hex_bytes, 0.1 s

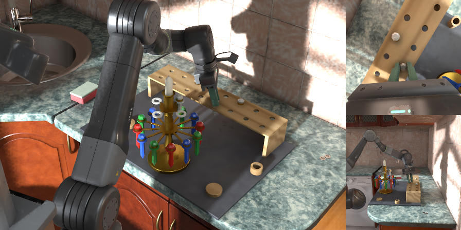R 138 884 1261, 26 97 -4, -13 0 -99, 20. Base. Camera 996, 0 60 80, 100 0 0

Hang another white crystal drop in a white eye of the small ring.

8068007F3800800800FFF800800800
